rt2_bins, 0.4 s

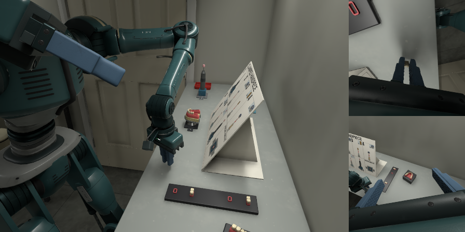R 412 -164 420, 71 43 -56, 62 -75 21, 110. L 347 153 30, 1 16 -99, -94 33 4, 12. Base. Camera 603 -406 504, -34 82 -45, 93 38 -1

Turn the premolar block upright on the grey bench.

0 128 128 128 128 128 128 0 129 128 123 170 111 126 254 128 128 128
